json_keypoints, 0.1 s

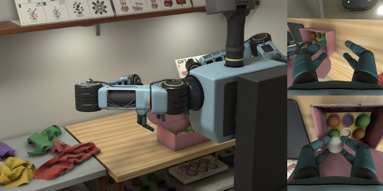R 477 -141 124, 8 -1 -100, -1 100 -2, 23, tips 19 -19 131, 19 20 131, -19 19 131, -19 -19 130. L 408 102 154, 0 -50 -87, 0 87 -50, 46, tips 18 31 131, 19 -31 131, -19 -31 131, -19 30 131. Base. Camera -972 952 827, 82 -47 -32, -51 -86 -3
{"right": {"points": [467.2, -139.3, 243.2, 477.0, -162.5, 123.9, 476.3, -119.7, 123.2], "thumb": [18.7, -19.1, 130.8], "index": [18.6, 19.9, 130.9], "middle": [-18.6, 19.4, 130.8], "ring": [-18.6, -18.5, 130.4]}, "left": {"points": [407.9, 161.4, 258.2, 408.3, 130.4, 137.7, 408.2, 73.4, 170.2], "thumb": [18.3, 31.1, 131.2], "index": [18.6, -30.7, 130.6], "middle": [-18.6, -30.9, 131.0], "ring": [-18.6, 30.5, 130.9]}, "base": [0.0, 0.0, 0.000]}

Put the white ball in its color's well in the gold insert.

{"right": {"points": [477.3, -93.3, 241.8, 484.0, -107.6, 122.0, 483.6, -79.5, 121.9], "thumb": [18.5, -11.4, 128.3], "index": [18.6, 8.4, 127.0], "middle": [-18.6, 8.0, 126.8], "ring": [-18.6, -9.8, 127.8]}, "left": {"points": [408.1, 162.1, 258.0, 408.5, 131.2, 137.4, 408.3, 73.8, 170.3], "thumb": [18.3, 31.5, 131.0], "index": [18.6, -31.1, 130.6], "middle": [-18.6, -31.6, 131.0], "ring": [-18.6, 30.7, 130.9]}}
